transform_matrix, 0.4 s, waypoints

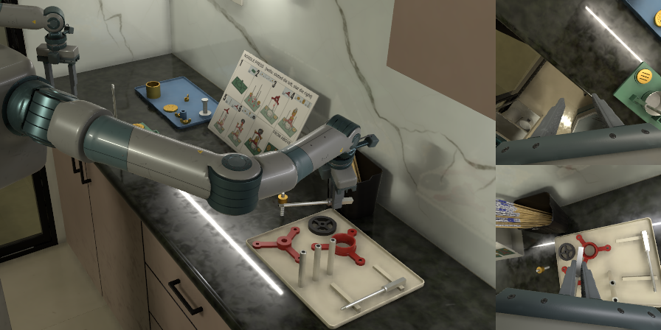R 584 -648 166, 30 16 -94, -56 -77 -31, 11. L 577 439 140, 0 1 -100, 50 -87 0, 67. Base. Camera -674 -1359 1140, 67 53 -52, 63 -78 1
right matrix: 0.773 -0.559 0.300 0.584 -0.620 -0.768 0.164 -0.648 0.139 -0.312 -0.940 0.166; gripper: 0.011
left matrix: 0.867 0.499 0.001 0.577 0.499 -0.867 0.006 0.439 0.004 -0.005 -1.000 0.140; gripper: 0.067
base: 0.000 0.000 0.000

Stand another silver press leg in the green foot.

right matrix: 0.614 -0.718 0.327 0.611 -0.778 -0.480 0.407 -0.469 -0.135 -0.504 -0.853 0.195; gripper: 0.000
left matrix: 0.867 0.499 0.002 0.577 0.499 -0.867 0.006 0.439 0.004 -0.004 -1.000 0.140
